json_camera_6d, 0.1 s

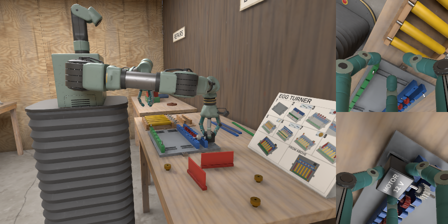R 210 109 1034, 5 97 22, -97 10 -22, 40, tips 0 -21 147, 27 15 146, -27 16 146. L -131 -51 1333, 2 98 21, 26 -20 94, 39, tips 0 27 146, 24 -14 147, -24 -14 146. Base. Camera 387, -2 -98 -21
{"right": {"position": [0.210, 0.109, 1.034], "rotation": [0.240, 0.198, -0.950, -0.969, 0.102, -0.223], "gripper": 0.040, "thumb": [0.000, -0.021, 0.147], "index": [0.027, 0.015, 0.146], "middle": [-0.027, 0.016, 0.146]}, "left": {"position": [-0.131, -0.051, 1.333], "rotation": [-0.966, -0.034, 0.256, 0.257, -0.204, 0.945], "gripper": 0.039, "thumb": [0.000, 0.027, 0.146], "index": [0.024, -0.014, 0.147], "middle": [-0.024, -0.014, 0.146]}, "base": [0.000, 0.000, 0.000]}

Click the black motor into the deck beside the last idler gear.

{"right": {"position": [0.210, 0.111, 1.034], "rotation": [0.241, 0.198, -0.950, -0.969, 0.103, -0.224], "gripper": 0.025, "thumb": [0.000, -0.011, 0.143], "index": [0.007, 0.007, 0.137], "middle": [-0.005, 0.006, 0.137]}, "left": {"position": [-0.132, -0.051, 1.333], "rotation": [-0.966, -0.034, 0.256, 0.257, -0.204, 0.945], "gripper": 0.039, "thumb": [0.000, 0.027, 0.146], "index": [0.024, -0.013, 0.147], "middle": [-0.024, -0.014, 0.146]}, "base": [0.000, 0.000, 0.000]}
